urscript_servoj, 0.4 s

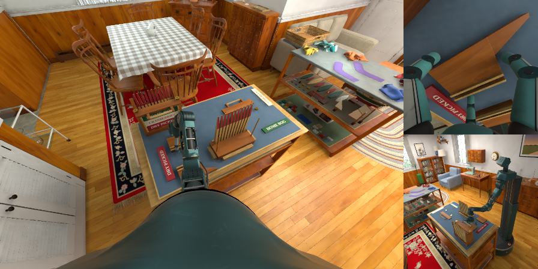R joints -10 29 84 27 -83 140, 567 132 891, 0 0 -100, -58 -81 1, 128, tips 0 -73 153, 63 36 153, -63 36 153. Torso joints 698. Base. Camera 104 1 1583, 59 1 -81, 1 -100 0
servoj([-0.1679, 0.5144, 1.4602, 0.4695, -1.4552, 2.4350])
rq_move(33)
set_thumb([0.000, -0.073, 0.153])
set_index([0.063, 0.036, 0.153])
set_middle([-0.063, 0.036, 0.153])
set_torso([0.698])
set_base([0.000, 0.000, 0.0000])

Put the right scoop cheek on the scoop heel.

servoj([-0.1677, 0.5090, 1.4472, 0.4710, -1.4373, 2.4256])
rq_move(47)
set_thumb([0.000, -0.068, 0.153])
set_index([0.059, 0.034, 0.153])
set_middle([-0.059, 0.034, 0.153])
